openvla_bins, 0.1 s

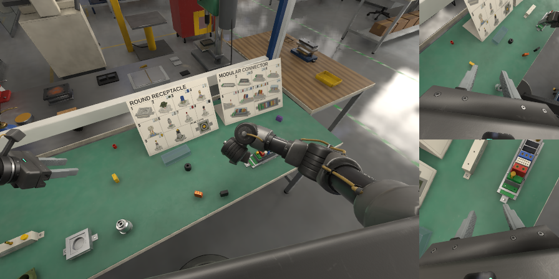R 131 76 859, 21 18 96, 91 33 -26, 60. L -427 82 554, 35 8 93, 83 44 -35, 50. Base. Head -11 52. Camera 829, 0 -62 -79

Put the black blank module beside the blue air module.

120 140 118 126 116 113 139 128 128 128 128 128 128 116 128 128 128 128 128
